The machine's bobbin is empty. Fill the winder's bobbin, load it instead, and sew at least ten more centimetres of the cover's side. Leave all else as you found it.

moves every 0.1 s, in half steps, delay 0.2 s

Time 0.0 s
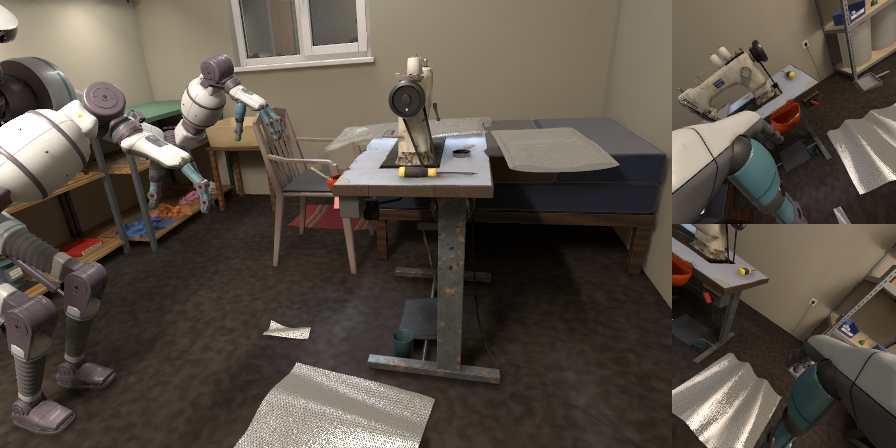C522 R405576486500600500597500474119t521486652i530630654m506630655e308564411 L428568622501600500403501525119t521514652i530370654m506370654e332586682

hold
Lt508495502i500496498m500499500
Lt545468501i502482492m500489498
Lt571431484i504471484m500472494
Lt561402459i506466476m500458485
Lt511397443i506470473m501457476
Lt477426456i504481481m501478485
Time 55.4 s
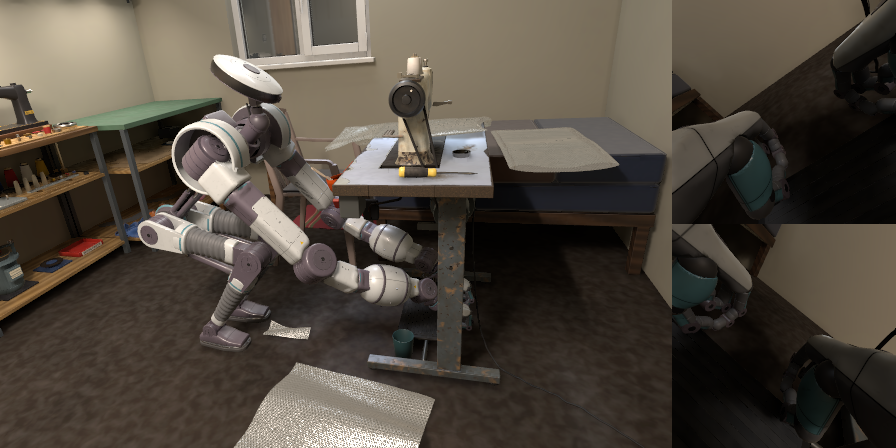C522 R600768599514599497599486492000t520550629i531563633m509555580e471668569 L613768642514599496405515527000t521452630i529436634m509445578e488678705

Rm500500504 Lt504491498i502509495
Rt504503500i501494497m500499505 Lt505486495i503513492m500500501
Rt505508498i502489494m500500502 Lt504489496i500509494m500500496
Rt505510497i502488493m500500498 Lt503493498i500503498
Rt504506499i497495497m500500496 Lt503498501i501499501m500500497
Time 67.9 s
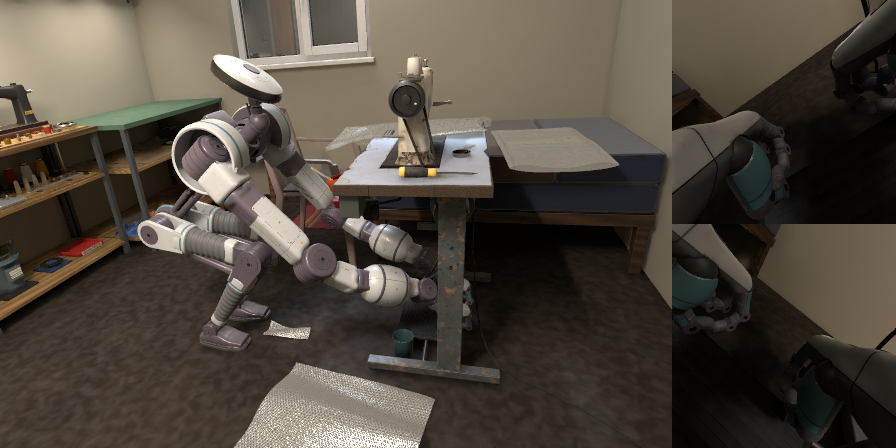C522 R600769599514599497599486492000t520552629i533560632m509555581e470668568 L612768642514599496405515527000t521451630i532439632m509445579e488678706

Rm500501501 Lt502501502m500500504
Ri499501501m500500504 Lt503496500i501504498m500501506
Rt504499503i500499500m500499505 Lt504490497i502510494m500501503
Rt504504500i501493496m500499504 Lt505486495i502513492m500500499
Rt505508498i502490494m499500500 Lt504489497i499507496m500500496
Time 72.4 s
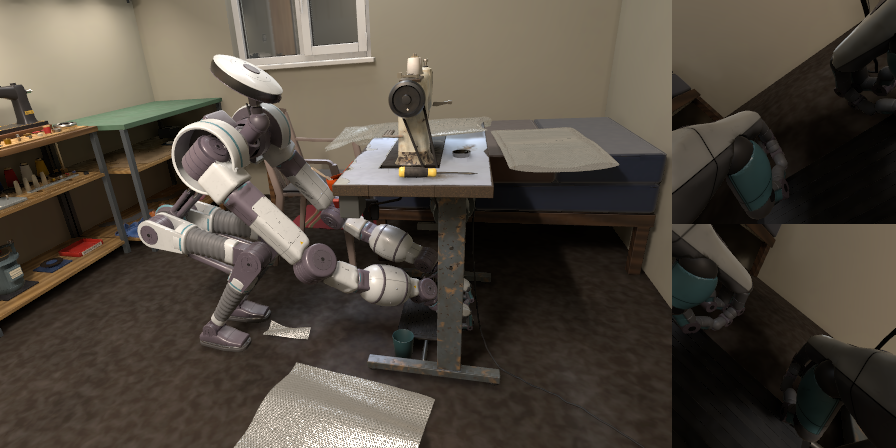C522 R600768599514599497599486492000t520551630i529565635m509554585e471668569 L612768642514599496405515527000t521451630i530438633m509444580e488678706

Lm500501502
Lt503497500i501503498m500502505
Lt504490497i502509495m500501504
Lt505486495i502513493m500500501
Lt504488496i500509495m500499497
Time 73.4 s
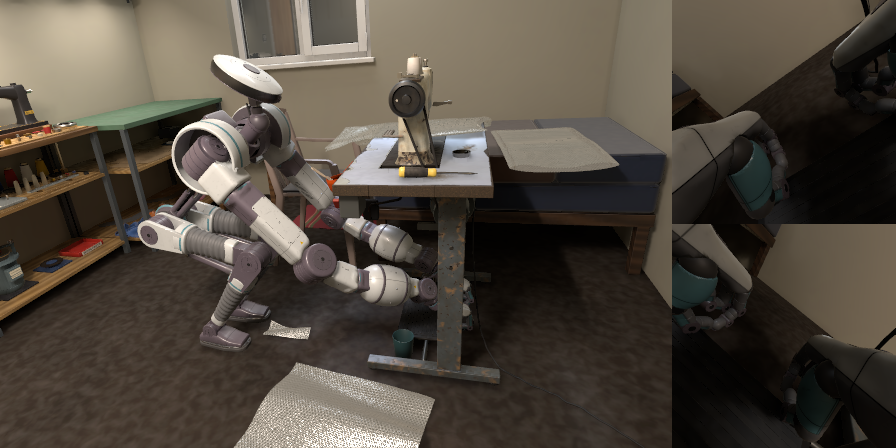C522 R600768599514599497599486492000t520551630i529565635m509554585e471668569 L613768642514599496405515527000t521451630i530436634m509444578e488678706

Lt502499501i500501499m500501506
Lt503492498i501508495
Lt504486495i502513492m500500501
Lm500500498
Lt504491498i502506497m500500496
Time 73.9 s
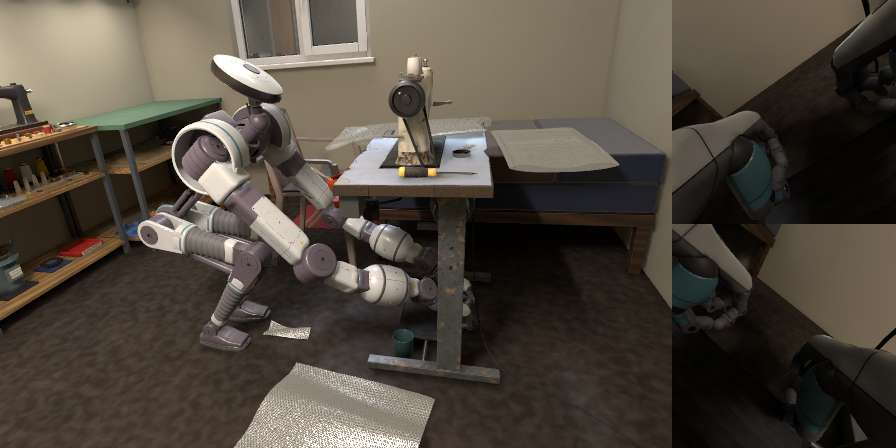C522 R600768599514599497599486492000t520551630i529565635m509554585e471668569 L613768642514599496405515527000t521451629i529437633m509445583e488678706

Lt503495499i501502499
Lt503500501i500497501m500500497
Lt502502502i498495502m500499498
Lm500500501
Lt502499501i500501500m500501505
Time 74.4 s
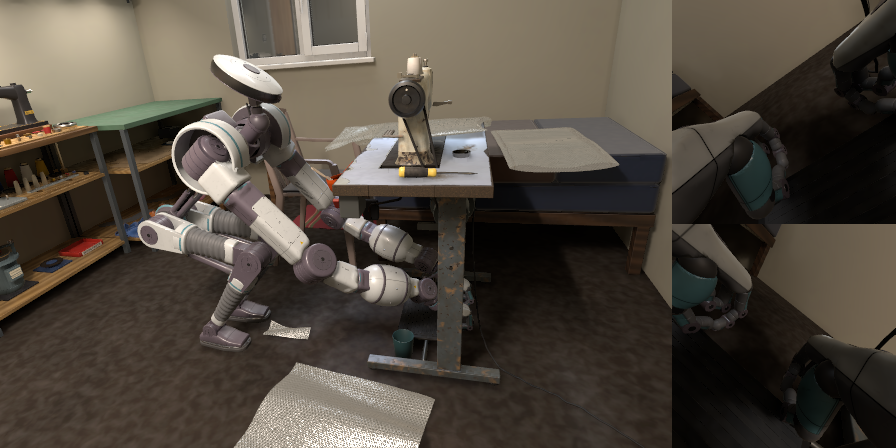C522 R600768599514599497599486492000t520551630i529565635m509554585e471668569 L613768642514599496405515527000t521451630i530436634m509445578e488678706

Lt503492498i501508496
Lt504486495i502513492m500500502
Lm500499498
Lt504491498i502506497m500500496
Lt503495499i501502499m500500497
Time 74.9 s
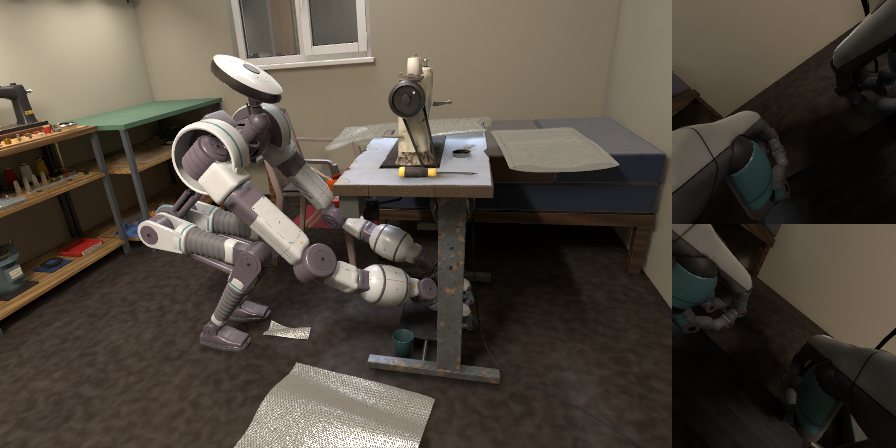C522 R600768599514599497599486492000t520551630i529565635m509554585e471668569 L612768642514599496405515527000t521451629i528438633m509445582e488678706

Lt502500501i500498501m500499497
Lt502502502i498495502
Li499497502m500500502
Lt502501502i500499501m500501505
Lt503494499i501506497m500501505
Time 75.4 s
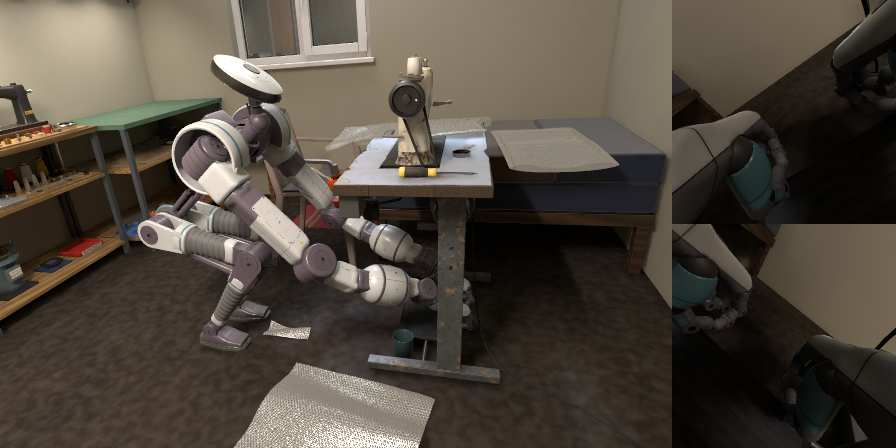C522 R600768599514599497599486492000t520551630i529565635m509554585e471668569 L613768642514599496405515527000t521452630i529434635m509444578e488677706

Lt504488496i502512492m500500502
Lt505486495i502512492m500500499
Lt504490497i503508496m500500496
Lt503494499i502503499
Lt502498501i499499501m500500497
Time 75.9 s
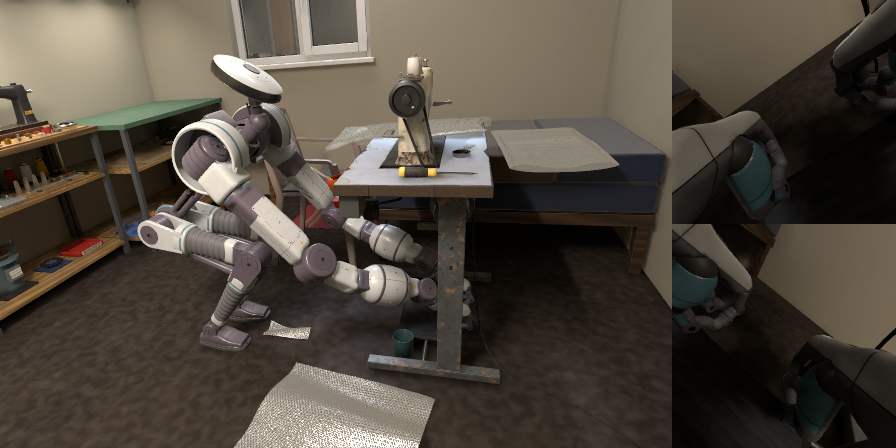C522 R600768599514599497599486492000t520551630i529565635m509554585e471668569 L612768642514599496405515527000t521451629i529438633m509445582e488678706

Lt502502502i496494503m500499497
Lm500499501
Lt502501502i499499500m500500504
Lt503494499i501506496m500501506
Lt504488496i502512493m500501503
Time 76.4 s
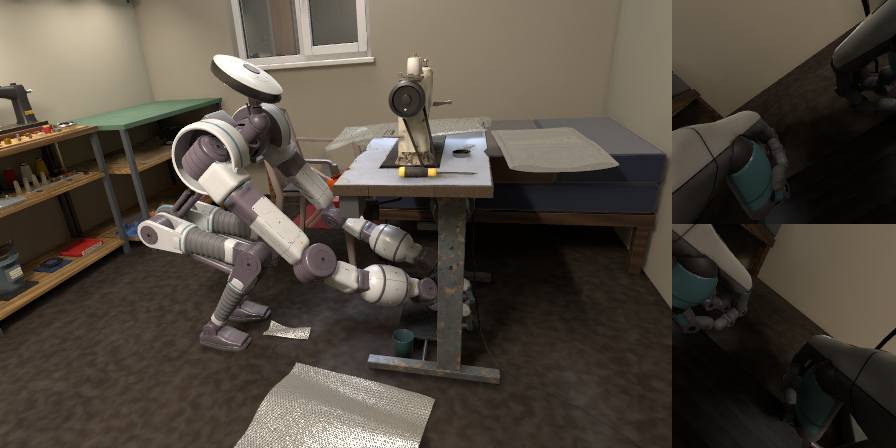C522 R600768599514599497599486492000t520551630i529565635m509554585e471668569 L613768642514599496405515527000t521452630i529434635m509444580e488677706

Lt504486495i502512493m500500499
Lt504490497i502507496m500500496
Lt504494499i502503499
Lt503498501i501499501m500499497
Lt502502502i498496502m500499497
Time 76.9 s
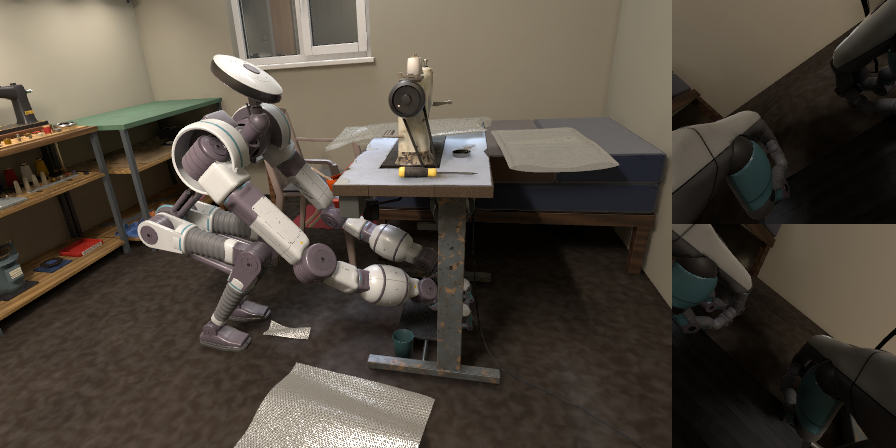C522 R600768599514599497599486492000t520551630i529565635m509554585e471668569 L612768642514599496405515527000t521451630i530438633m509445580e488678706

Lm500500501
Lm500501504
Lt503495500i501504498m500501506
Lt504489497i502510494
Lt504486495i502513492m500499500
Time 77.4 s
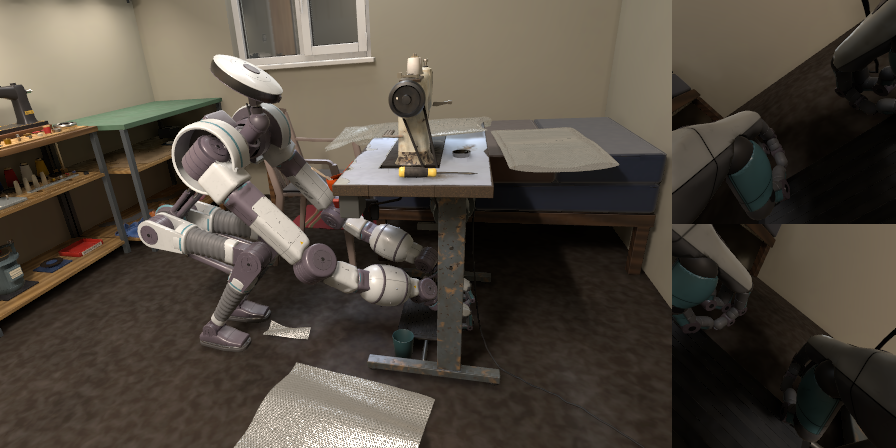C522 R600768599514599497599486492000t520551630i529565635m509554585e471668569 L613768642514599496405515527000t521452630i529434635m509445580e489677706

Lt504490497i500507496m500500496
Lt503495499i499502499m500500496
Lt503499501i499498501m500500497
Lt502502502i496495503m500499498
Lm500500501
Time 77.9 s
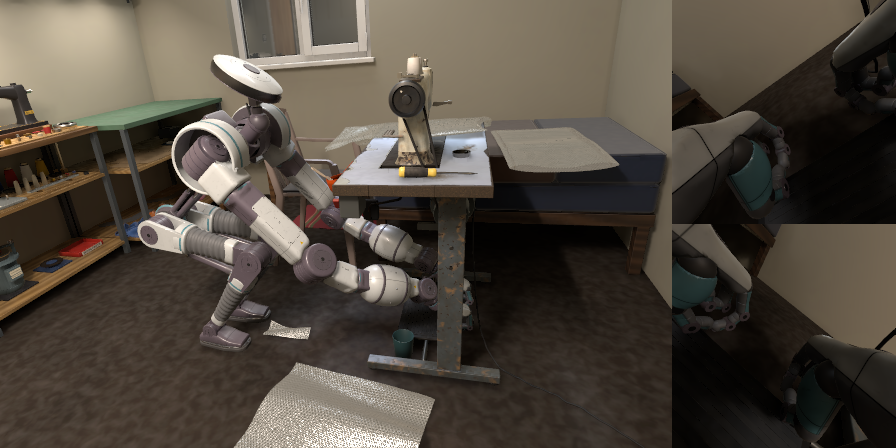C522 R600768599514599497599486492000t520551630i529565635m509554585e471668569 L612768642514599496405515527000t521451630i531438633m509445579e488678706

Li499498501m500500504
Lt503496500i501504498m500501505
Lt504489497i502510494
Lt504486495i502513492m500500499
Lt504489496i499508494m500500496
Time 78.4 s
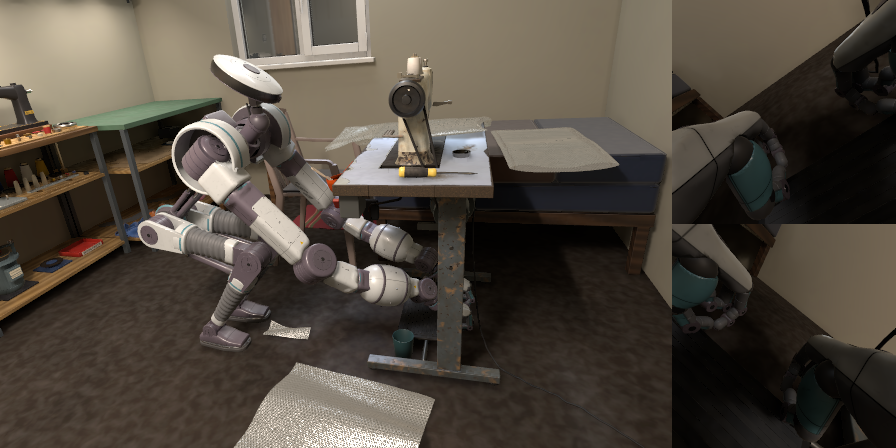C522 R600768599514599497599486492000t520551630i529565635m509554585e471668569 L613768642514599496405515527000t521452630i530436634m509445583e488678706

Lt503494498i499503498
Lt503498500i500499500m500500497
Lt502502502i499495502m500499497
Lm500499500
Lm500500504
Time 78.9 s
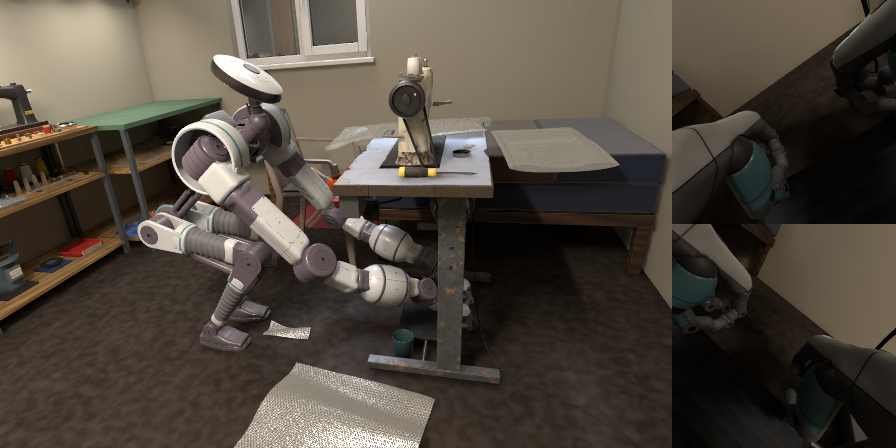C522 R600768599514599497599486492000t520551630i529565635m509554585e471668569 L613768642514599496405515527000t521452630i529436634m509445578e488678706

Lt503497501i501503499m500501506
Lt504491498i502509496
Lt504486495i502513492m500500501
Lt504489497i500509495m500500497
Lt503493498i500504498
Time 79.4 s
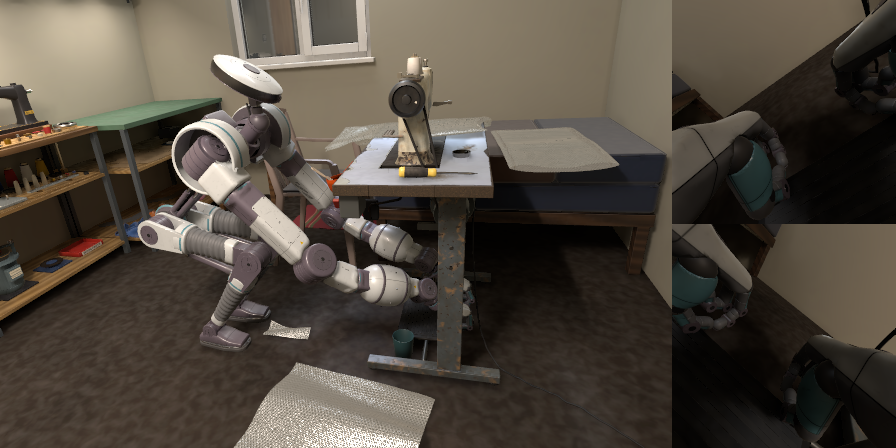C522 R600768599514599497599486492000t520551630i529565635m509554585e471668569 L612768642514599496405515527000t522451630i531438633m509446583e488678706

Lt503498500i501500500m500500496
Lt503501502i501496502m500499497
Lm500499500
Lt502501502m500500503
Lt502500502m500501505
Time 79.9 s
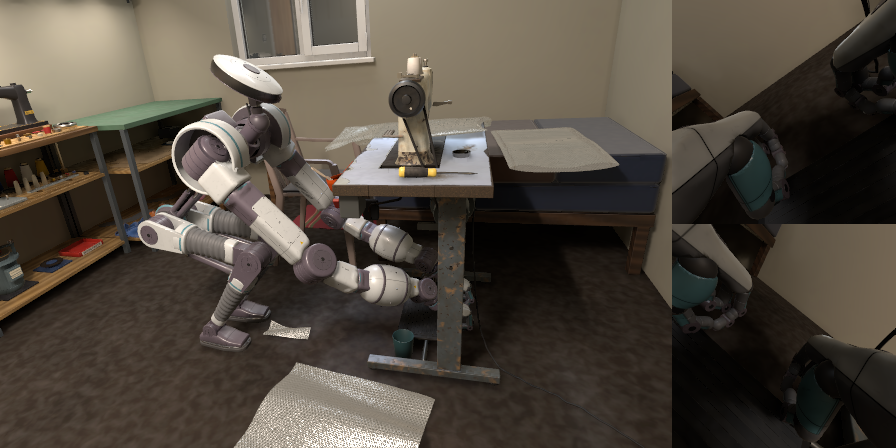C522 R600768599514599497599486492000t520551630i529565635m509554585e471668569 L613768642514599496405515527000t521452630i530435634m509445578e488678706

Lt503494499i501506497m500501505
Rt503498502 Lt504488496i501512493m500500502
Lt504486495i501512492m500499498
Lt504489496i501508495m500500496
Lt504494499i502503498m500500496
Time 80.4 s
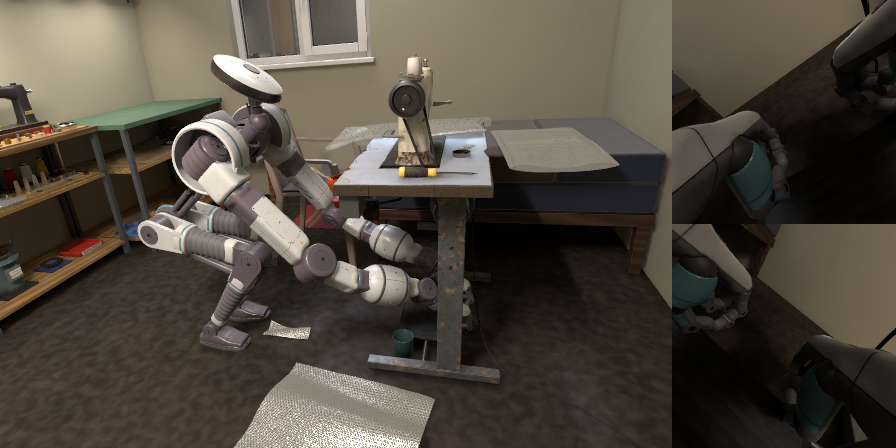C522 R600768599514599497599486492000t520551630i529565635m509554585e471668569 L612768642514599496405515527000t521451630i528438633m509445584e488678706

Lt503498501i501499501m500500497
Lt502502502i500496502m500499497
Rt503499503 Lm500499500
Lt502501502m500500504
Lt503497500i501503498m500501506
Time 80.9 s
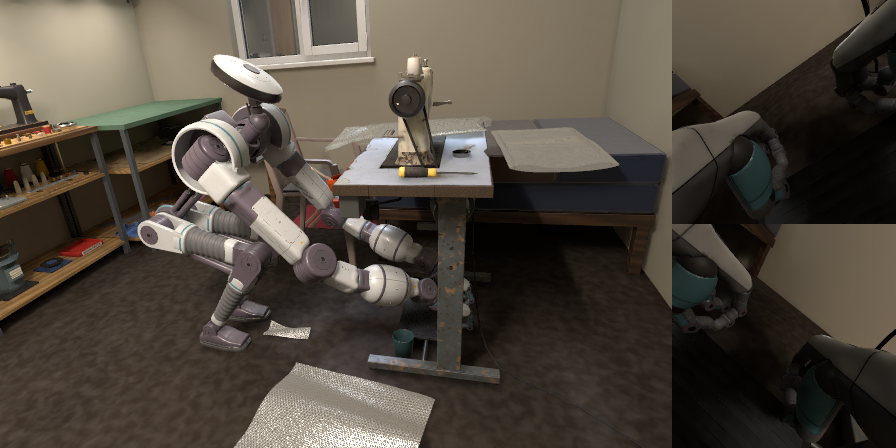C522 R600768599514599497599486492000t520550630i529565635m509554585e471668569 L613768642514599496405515527000t521452630i529435635m509444578e488677706

Lt504490497i502510494m500501504
Lt505486495i502513492m499500500
Lt504487496i499510495m500499497
Lt504492498i499504498m500500496
Lt503496500i501501500m500500497
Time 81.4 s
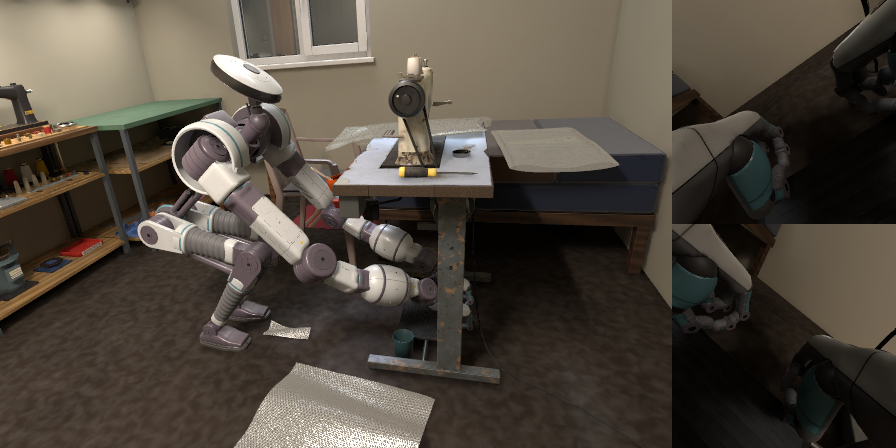C522 R600768599514599497599486492000t520551630i529565635m509554585e471668569 L612768642514599496405515527000t521451630i529439632m508445582e488678706

Lt503500501i500497501m500499497
Lt502501502i499496502
Lm500500502
Lt502501502m500501505
Lt503495500i501504498m500501506
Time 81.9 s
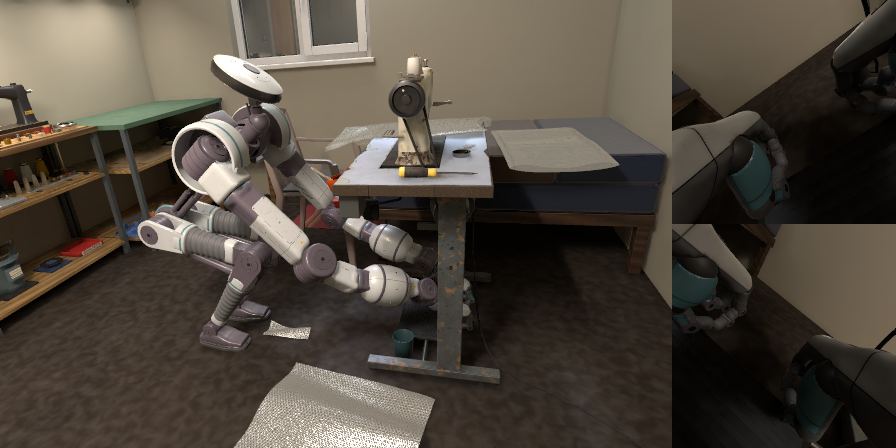C522 R600768599514599497599486492000t520550630i529565635m509554585e471668569 L613768642514599496405515527000t521452630i529435635m509444578e488678706

Lt504489497i502510494m500501503
Lt504486495i502513492m500500499
Lt504490497i499507496m500500496
Lt503495499i498502499
Lt503499501i499498501m500500497
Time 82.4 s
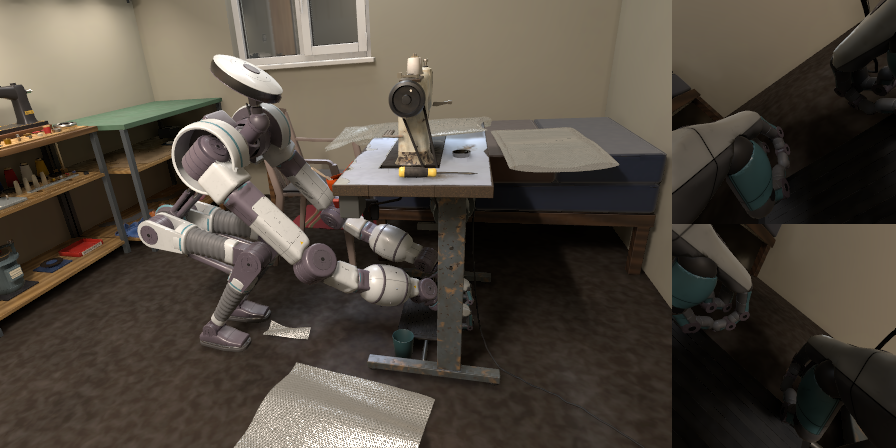C522 R600768599514599497599486492000t520551630i529565635m509554585e471668569 L612768642514599496405515527000t521451630i530439633m509445581e488678706

Lt502502502i498495502m500499497
Lm500499501
Lm500500504
Lt503495500i501505498m500501505
Lt504489496i502511494
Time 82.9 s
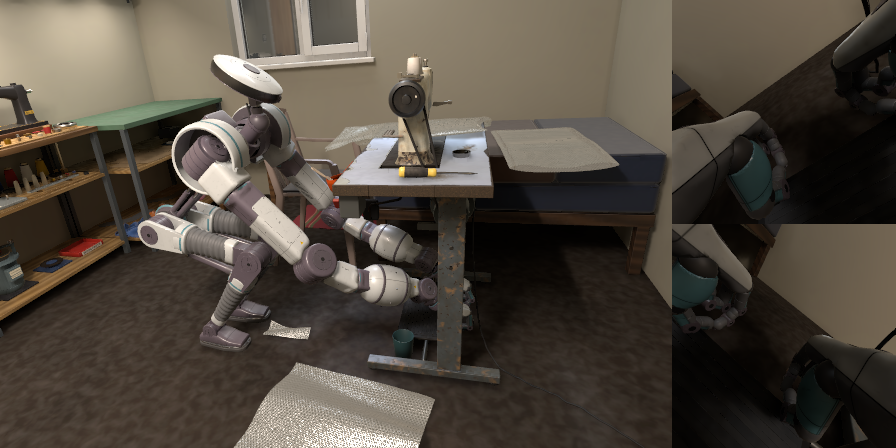C522 R600768599514599497599486492000t520550630i529565635m509554585e471668569 L613767642514599496405515527000t521452630i529434635m509444579e488678705

Lt504486494i502513492m500500499
Lt504489496i499508495m500500496
Lt503493498i498502498
Lt503497500i501499500m500500497
Lt503502502i501496502m500499497
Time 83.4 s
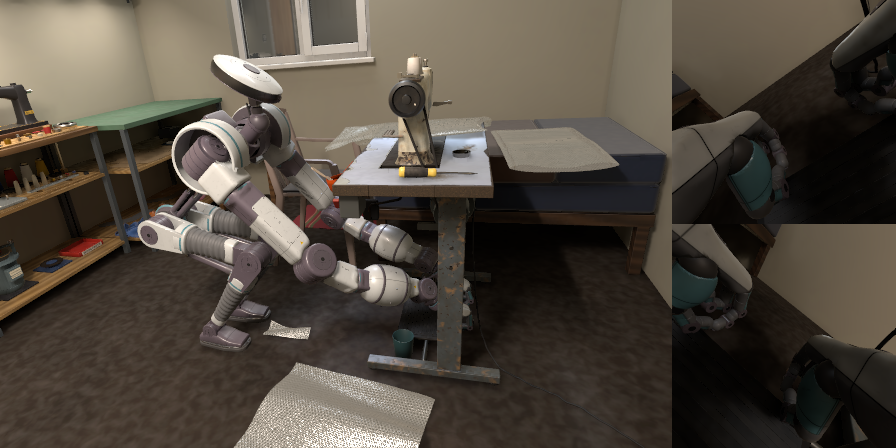C522 R600768599514599497599486492000t520551630i529565635m509554585e471668569 L612768642514599496405515527000t520451630i529438633m509445580e488678705

Li500496502m500499500
Lm500500504
Lt503495500i500504498m500501506
Lt504489497i502511494
Lt504486495i502513492m500499500
